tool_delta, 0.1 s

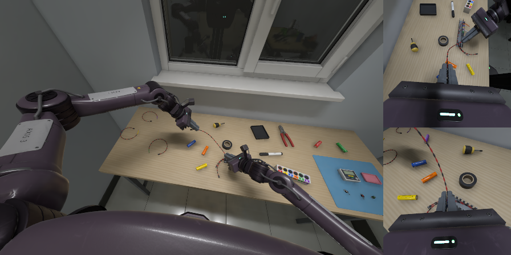R 195 640 325, -36 65 67, 89 0 47, 3. L 25 518 423, 64 77 -5, -8 0 -100, 3. Camera 710, 0 77 63, 100 0 0

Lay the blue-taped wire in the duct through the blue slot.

R483529481486502512501 L543499527501497499501
